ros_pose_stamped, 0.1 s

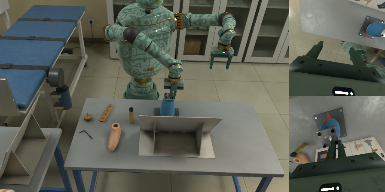R 517 -22 904, 1 1 -100, 45 89 1, 8. L 541 260 1063, 1 0 -100, -43 -90 0, 85. Base. Camera 1544 -666 1868, -71 32 -62, 40 92 1
right_pose: {position: {x: 0.5171, y: -0.0215, z: 0.9038}, orientation: {x: 0.230, y: 0.973, z: 0.005, w: 0.006}}
right_gripper: {position: 0.0081}
left_pose: {position: {x: 0.5407, y: 0.2603, z: 1.0627}, orientation: {x: -0.976, y: 0.219, z: -0.003, w: 0.002}}
left_gripper: {position: 0.0849}
base: {forward: 0.0000, left: 0.0000, turn_left: 0.000}

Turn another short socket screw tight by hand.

right_pose: {position: {x: 0.5176, y: -0.0192, z: 0.9048}, orientation: {x: 0.229, y: 0.973, z: 0.009, w: 0.008}}
right_gripper: {position: 0.0000}
left_pose: {position: {x: 0.5409, y: 0.2609, z: 1.0627}, orientation: {x: -0.976, y: 0.219, z: -0.004, w: 0.001}}
base: {forward: 0.0001, left: 0.0001, turn_left: 0.000}
